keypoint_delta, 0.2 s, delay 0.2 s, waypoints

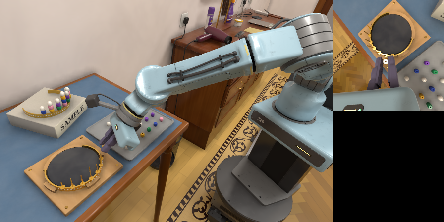R -116 415 380, -58 77 -26, -41 0 91, 12. Camera 1289, 6 61 79, 99 -10 0

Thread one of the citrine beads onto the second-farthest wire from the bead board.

R460480440498500504502500496
